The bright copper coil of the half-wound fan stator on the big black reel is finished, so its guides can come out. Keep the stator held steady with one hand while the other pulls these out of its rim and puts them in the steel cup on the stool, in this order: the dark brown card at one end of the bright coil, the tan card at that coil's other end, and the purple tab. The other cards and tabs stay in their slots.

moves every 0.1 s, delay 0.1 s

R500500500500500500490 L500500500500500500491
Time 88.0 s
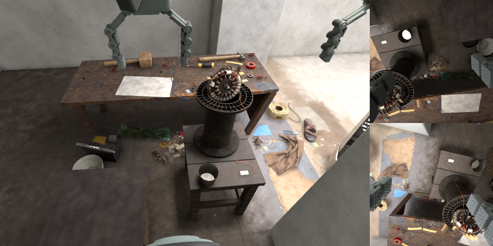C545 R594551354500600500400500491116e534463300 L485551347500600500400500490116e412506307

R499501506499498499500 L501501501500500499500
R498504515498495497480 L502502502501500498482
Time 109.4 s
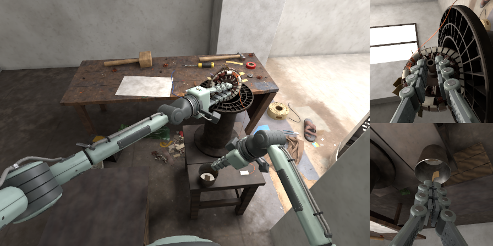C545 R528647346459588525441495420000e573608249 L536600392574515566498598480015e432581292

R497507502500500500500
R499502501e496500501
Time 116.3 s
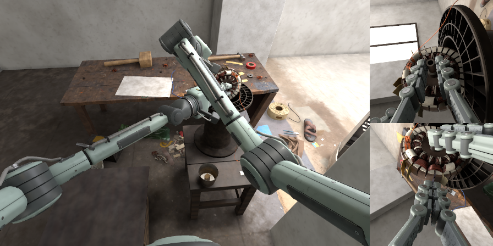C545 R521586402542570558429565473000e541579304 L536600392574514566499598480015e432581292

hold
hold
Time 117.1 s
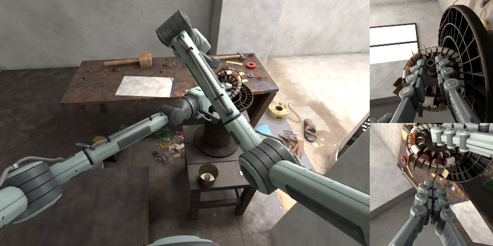C545 R520580398538570561428563472000e542580303 L536600392574515566499598480015e432581292

R519489482507491508500
R523493483508490509500
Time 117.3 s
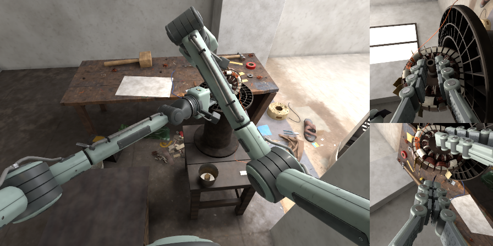C545 R522576395531569566426561471000e546584300 L536600392574515566499598480015e432581292

R525498482508489509500
R525506478505488510500
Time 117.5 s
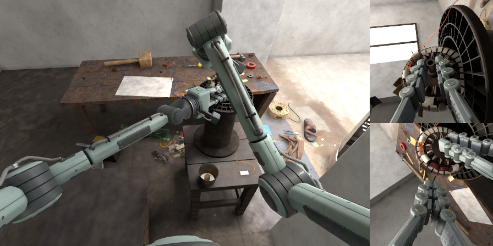C545 R527574391520566572424557468000e553590295 L536600392574515566499598480015e432581292

R525513473502488510500
R523521468499488509500
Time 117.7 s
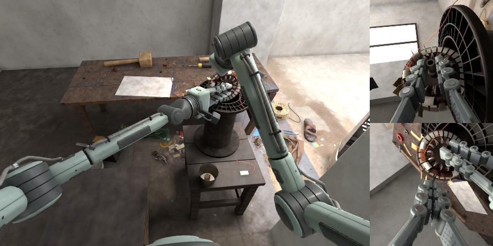C545 R533575386508564576423553464000e560595287 L536600392574515566499598480015e432581292

R519529466495489508500
R515535466491490506500
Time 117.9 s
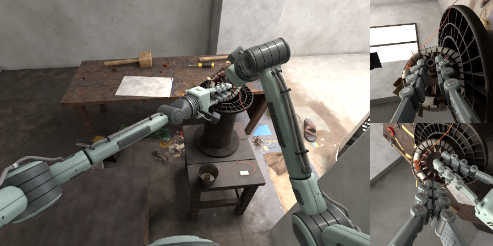C545 R538580379497564576424548457000e568600278 L536600392574515566499598480015e432581292

R511538467489491505500
R507541468488492505500
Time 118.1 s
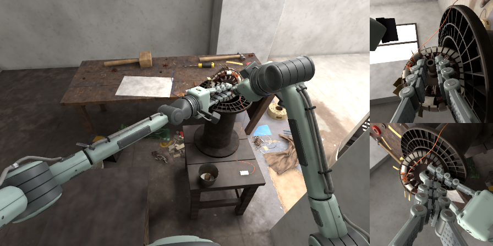C545 R541587371487568572425541448000e573603269 L536600392574515566499598480015e432581292

R504543469487493504500
R500544472487493504500e505505475
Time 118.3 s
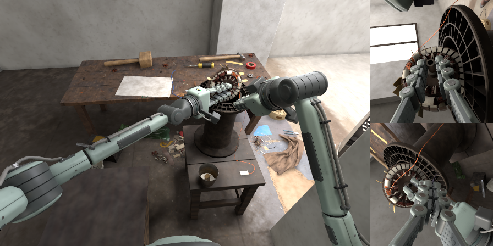C545 R543596364480573565427533440000e576604262 L536600392574515566499598480015e432581292

R495545474487493504500e501505478
R491546477487493504500e500504482
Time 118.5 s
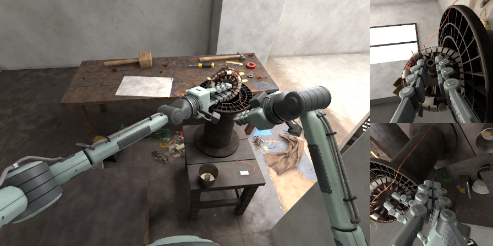C545 R543605358475579556430525433000e578605256 L536600392574515566499598480015e432581292

R488546479487493504500e498503486
R485546483488494504500
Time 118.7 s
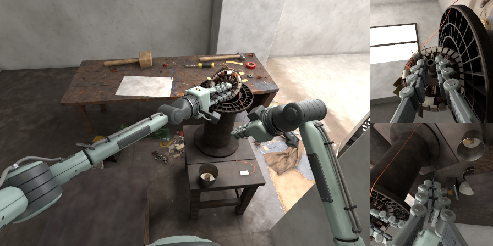C545 R541615353469583547433516428000e578606252 L536600392574515566499598480015e432581292

R483546486489495504500
R482544490491496503500
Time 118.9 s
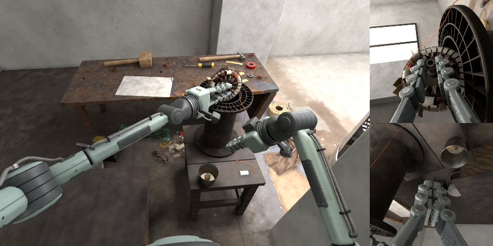C545 R538626349464586538436507423000e577607249 L536600392574515566499598480015e432581292

R483541493493497502500
R485534497495498501500
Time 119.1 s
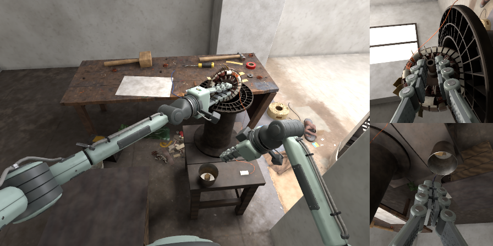C545 R534636347461587530439500421000e576607249 L536600392574515566499598480015e432581292

R487528501497499501500
R490520503e490502502
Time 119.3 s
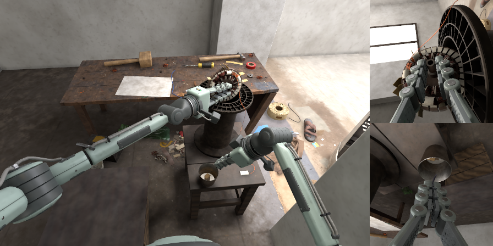C545 R531644346460588526440496420000e574607249 L536600392574515566499598480015e432581292

R493513503500499500500e492501501
R496506502
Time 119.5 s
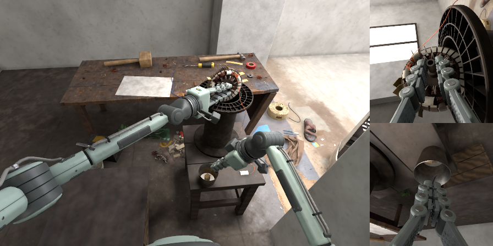C545 R528648346459588525440495420000e572608249 L536600392574515566499598480015e432581292

hold
hold
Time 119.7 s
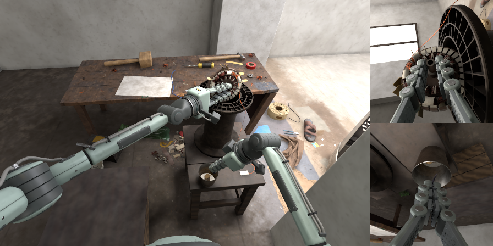C545 R527650347459588524441494419000e571608250 L536600392574515566499598480015e432581292

hold
R498509501
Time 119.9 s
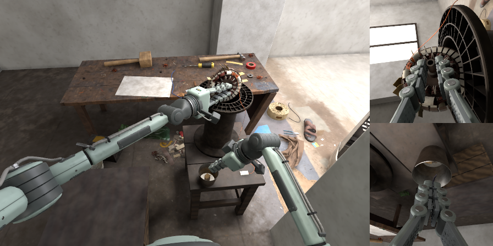C545 R527650347459588524441495419000e571608250 L536600392574515566499598480015e432581292

R495519503
R492525505
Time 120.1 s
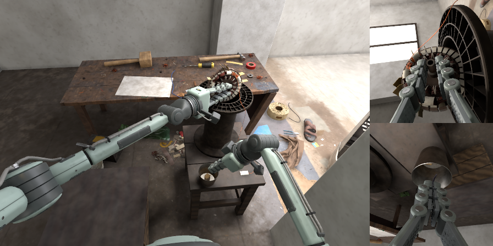C545 R527653347459588524441494419000e571608250 L536600392574515566499598480015e432581292

R491527506
R492524504
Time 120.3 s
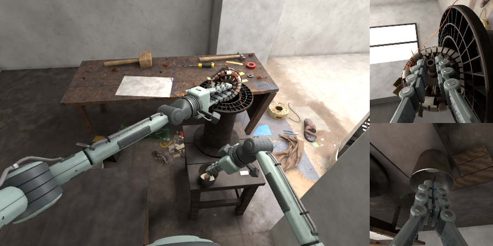C545 R525659349459588524441494419000e569608251 L536600392574515566499598480015e432581292

R494518503501501500510
R497510502501501500503
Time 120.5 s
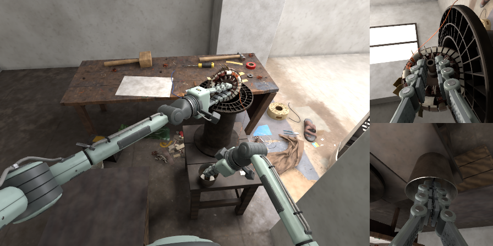C545 R523664349459588524441495419000e568608251 L536600392574515566499598480015e432581292

R500502500500500500500 L499500501500499499512
R503492498
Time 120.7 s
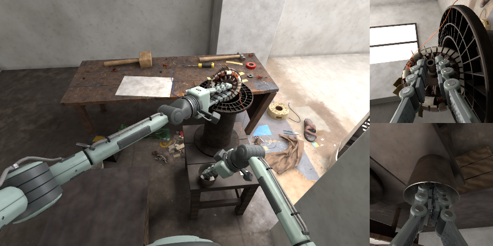C545 R523665350459588525441495420004e567608251 L536600392574515566499598480015e432581292

R505484497500500500503
R508476495
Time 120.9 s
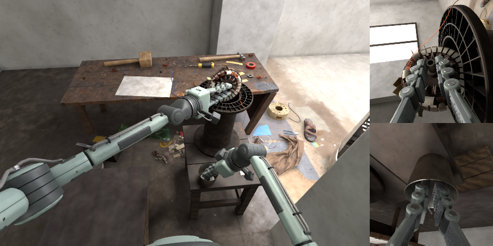C545 R523663349459588525441495420008e567608251 L536600392574514566499598480015e432582291

R512470493500500500514e508500494 L498500500
R515464491e510499494 L495499494
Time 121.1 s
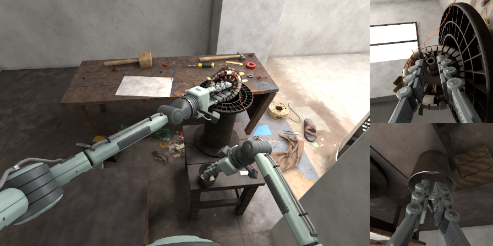C545 R526657348459588525441495420010e569608250 L536600393573514566499598480026e432582291

R516460490499500500519e512498496 L489497488
R516463491e513498498 L482494483
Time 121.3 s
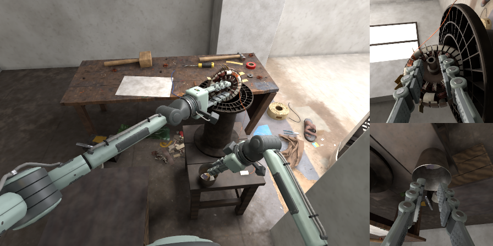C545 R529649346459588525440495420024e571608248 L534600391573514566499598480027e432583290

R514470492500500500513e511498499 L477491479
R511478494e508498499 L476488478
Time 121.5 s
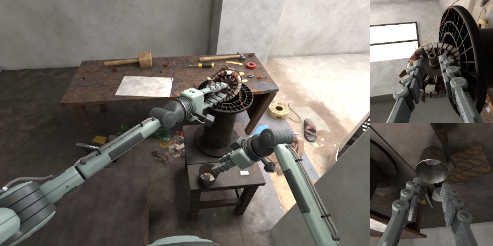C545 R532641344459588525440495420035e574607248 L530598387573514567499598480027e429587285

R508485496 L479486480
R504493498 L484489485
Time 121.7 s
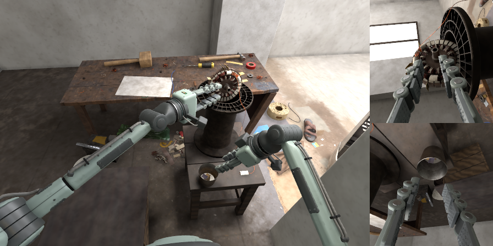C545 R535637343459588525440495420041e576607247 L524595382573514567499598480027e425591279

R501498499 L489492490
L495495495
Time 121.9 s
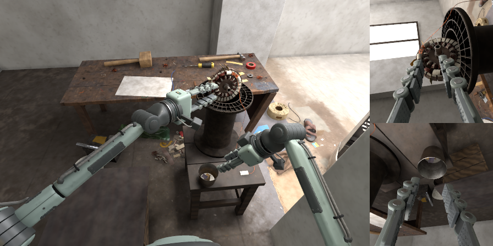C545 R535636342459588525440495420041e577607247 L521593379573514567499598480027e422592275

L499499498e494496502
Le496496503
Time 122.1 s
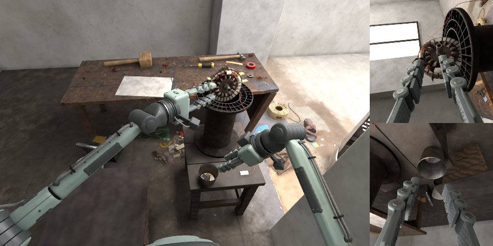C545 R535636342459588525440495420041e577607247 L520592378573514567499598480027e420592274

hold
hold
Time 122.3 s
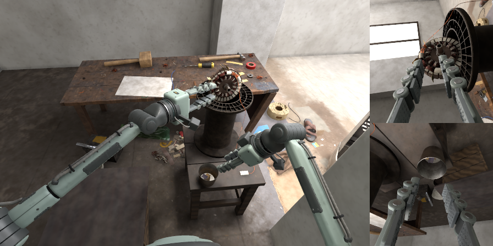C545 R535636342459588525440495420041e577607247 L520592378573514567499598480027e419591274

hold
hold
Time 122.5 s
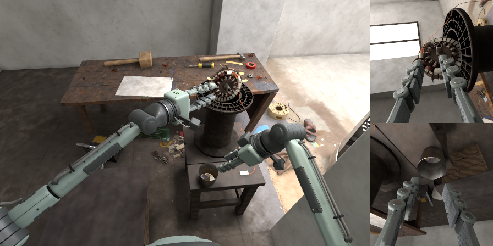C545 R535636342459588525440495420041e577607247 L520592378573514567500598480027e419591274

hold
hold
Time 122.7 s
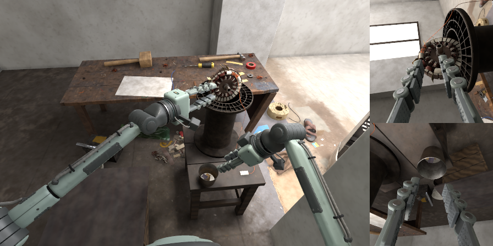C545 R535636342459588525440495420041e577607247 L520592378573514567500598480027e419591274

hold
hold
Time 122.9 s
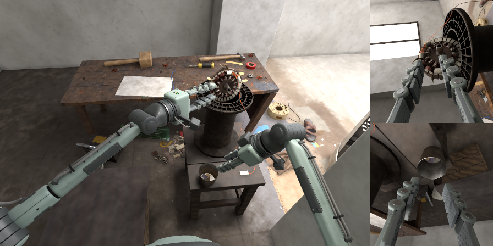C545 R535636342459588525440495420041e577607247 L520592378573514567500598480027e419591274

done
